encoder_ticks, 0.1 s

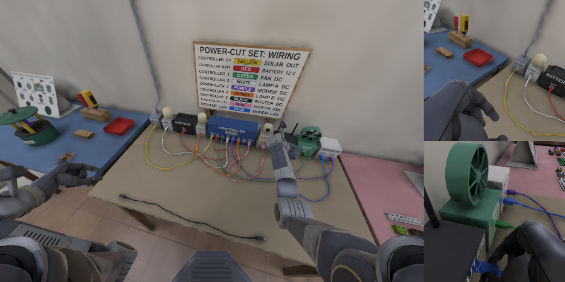R joints 13 41 -7 49 -40 -71 120, 643 -436 43, 53 -16 -83, -31 -95 -1, 4, tips 16 33 124, 16 60 126, 7 45 63, -10 43 56, -22 42 51. L joints 51 21 19 124 53 -113 20, 359 382 260, 45 -56 -70, -78 -62 0, 11, tips 15 -28 125, 15 -65 126, 6 -43 74, -10 -40 66, -22 -39 60. Torso joints 608. Base. Head 0 46. Camera 113 0 670, 70 0 -72, 0 -100 0
2195,2516,1964,2604,1590,1244,3418,4,16,33,124,16,60,126,7,45,63,-10,43,56,-22,42,51,2632,2285,2264,3462,2646,762,2274,11,15,-28,125,15,-65,126,6,-43,74,-10,-40,66,-22,-39,60,608,0,0,2048,2048,2569

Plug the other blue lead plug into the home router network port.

2194,2516,1964,2605,1591,1243,3419,7,16,32,124,15,63,126,7,45,63,-10,43,56,-21,42,51,2632,2285,2265,3462,2646,762,2274,11,15,-28,125,15,-65,126,6,-43,74,-10,-40,65,-21,-39,60,608,0,0,2048,2048,2569
